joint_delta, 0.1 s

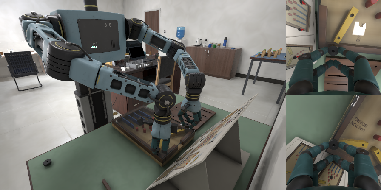R joints 73 4 -105 55 84 -68 -66, 525 -20 845, 1 0 -100, -49 87 -1, 20, tips 19 -17 130, 19 19 131, -19 5 127, -19 -7 127. L joints 58 38 -80 80 67 -76 48, 505 208 842, 0 0 -100, -99 -10 0, 20, tips 19 17 130, 19 -18 131, -19 -7 127, -19 5 127. Torso joints 781. Base. Camera 783 -337 1256, -68 61 -41, 67 74 -2

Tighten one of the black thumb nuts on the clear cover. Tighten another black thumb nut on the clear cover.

R499525508519491500873485t500510497i500484495m500497499r500504498 L532482464463529518112485t500490497i500517493m500504498r500496498 B500500500
